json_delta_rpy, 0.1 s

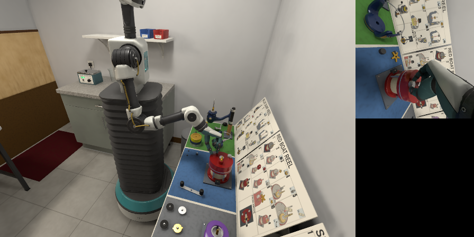R 482 -346 134, 15 -47 -87, 95 30 0, 6, tips 12 31 124, 16 60 124, 7 44 64, -10 41 57, -22 41 52. Base. Camera 334 -1015 712, -6 86 -51, 100 8 2

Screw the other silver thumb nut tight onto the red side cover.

{"arm": {"position": {"x": 0.4, "y": 0.2, "z": -0.2}, "rotation": {"roll": 0.2, "pitch": 0.0, "yaw": -4.2}, "grip": 0.00, "thumb": {"thumb_x": 0.0, "thumb_y": 1.5, "thumb_z": -1.0}, "index": {"index_x": 0.0, "index_y": -1.6, "index_z": -1.0}, "middle": {"middle_x": 0.1, "middle_y": 1.0, "middle_z": -1.3}, "ring": {"ring_x": 0.1, "ring_y": 0.9, "ring_z": -0.4}}}
